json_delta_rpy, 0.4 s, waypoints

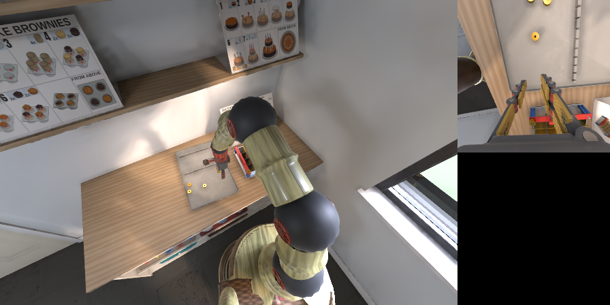R 523 181 953, -1 -1 -100, 97 23 -1, 34. Base. Camera 51 188 1865, 56 -6 -83, -9 -100 0

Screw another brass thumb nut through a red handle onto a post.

{"arm": {"position": {"x": -17.8, "y": 109.5, "z": -30.3}, "rotation": {"roll": 0.8, "pitch": -0.2, "yaw": 36.4}}, "base": {"forward": 0.0, "left": -0.2, "turn_left": 0.0}}
